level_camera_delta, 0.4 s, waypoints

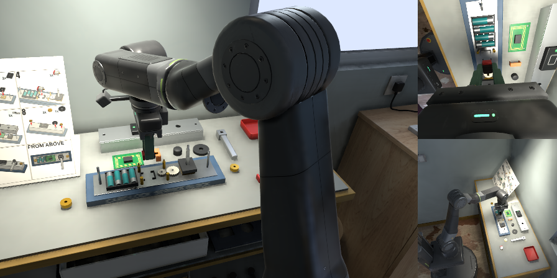R -111 476 612, -1 100 0, -31 0 95, 21. Base. Camera 587, 4 58 82, 100 -7 0

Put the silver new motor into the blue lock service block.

R563475552500500500479 B500500500
